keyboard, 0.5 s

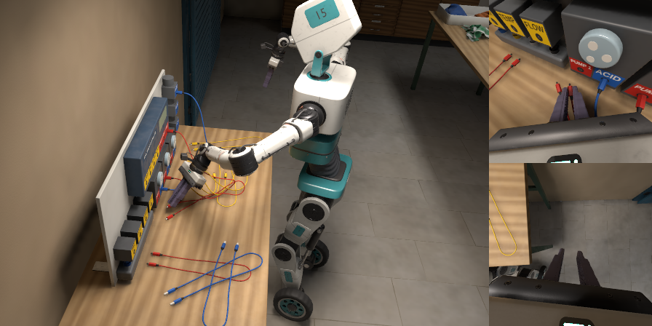R 179 1083 2198, -24 97 6, 26 0 97, 32. L -222 1231 1376, -54 77 -34, -54 0 84, 12. Base. Camera 1274, 3 59 80, 100 -6 0

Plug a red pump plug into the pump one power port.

L> d22 r28 s2 e24 x12
